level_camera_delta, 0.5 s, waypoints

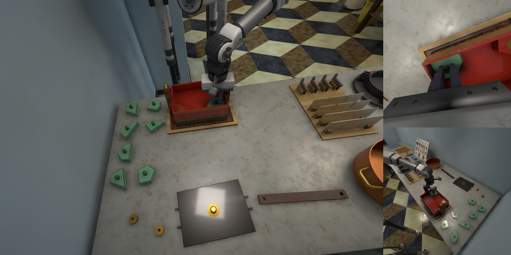R 53 518 472, 0 100 -1, -100 0 2, 14. Base. Camera 623, -8 83 56, 100 9 0

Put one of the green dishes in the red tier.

R500502500501500500515 B500500500
